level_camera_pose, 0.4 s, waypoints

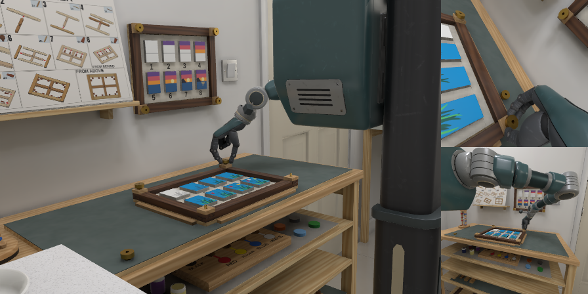R 6 292 1292, 0 100 0, -99 0 17, 18, tips 15 31 124, 24 63 126, 6 64 125, -10 43 55, -22 42 50. Base. Camera 357, -1 19 98, 100 4 0
R501573573500600500401500517018t500500500i500500500m500500500r500500500l500500500 B500500500

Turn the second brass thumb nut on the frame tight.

R501573573500600500424500565003t501514495i498491498m500493497
